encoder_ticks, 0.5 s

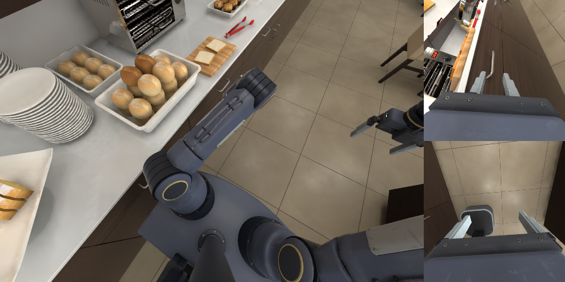R joints -14 27 -24 81 -10 71 -5, 507 -297 300, 0 0 -100, 0 -100 0, 110. L joints -23 78 -36 104 -139 59 121, 598 291 79, 82 50 -27, -2 -45 -89, 39. Torso joints 491. Camera 27 32 771, 38 24 -89, 53 -85 0
1894,2356,1775,2969,1939,2860,1991,110,1786,2935,1636,3232,465,2724,3420,39,491

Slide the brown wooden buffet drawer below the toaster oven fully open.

1904,2352,1772,2964,1938,2866,1978,110,1811,2960,1623,3180,453,2727,3414,39,491
